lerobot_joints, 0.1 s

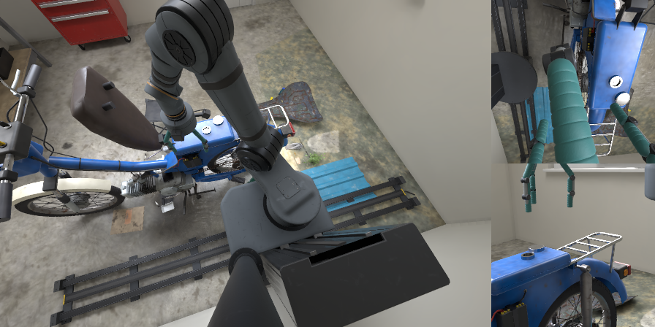R joints -19 -28 19 129 -10 34 -96, 414 259 206, 4 3 -100, 70 71 5, 128. Torso joints 787. Camera -4 153 852, 38 -11 -92, -28 -96 0
{"j1.pos": -18.5, "j2.pos": -27.7, "j3.pos": 18.7, "j4.pos": 129.5, "j5.pos": -10.0, "j6.pos": 33.5, "j7.pos": -96.5, "grip.pos": 100, "t1.pos": 787.1}

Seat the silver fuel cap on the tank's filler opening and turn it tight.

{"j1.pos": -14.4, "j2.pos": -25.3, "j3.pos": 20.5, "j4.pos": 128.1, "j5.pos": 1.8, "j6.pos": 33.3, "j7.pos": -95.0, "grip.pos": 97, "t1.pos": 787.1}
